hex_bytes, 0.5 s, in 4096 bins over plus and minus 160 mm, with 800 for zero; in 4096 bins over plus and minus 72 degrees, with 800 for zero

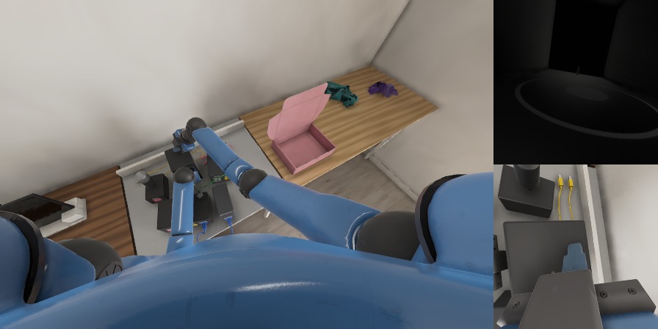R -338 651 454, -64 76 7, -45 -46 77, 0. L -288 807 351, -16 94 30, 88 0 48, 11. Base. Camera 860, 0 87 49, 100 0 0

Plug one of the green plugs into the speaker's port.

800800800800800800FFF7F18058017FC7FF800C19800800800
